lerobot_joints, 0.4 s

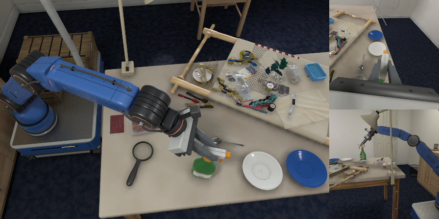R joints -55 39 41 13 56 163, 832 831 209, 24 67 -70, 94 -34 0, 24. Camera 1086 652 893, -53 5 -85, 10 99 0
{"j1.pos": -55.4, "j2.pos": 39.3, "j3.pos": 40.6, "j4.pos": 12.7, "j5.pos": 56.1, "j6.pos": 162.6, "grip.pos": 19}

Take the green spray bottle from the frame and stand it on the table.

{"j1.pos": -55.4, "j2.pos": 39.1, "j3.pos": 41.2, "j4.pos": 12.8, "j5.pos": 55.6, "j6.pos": 162.5, "grip.pos": 50}
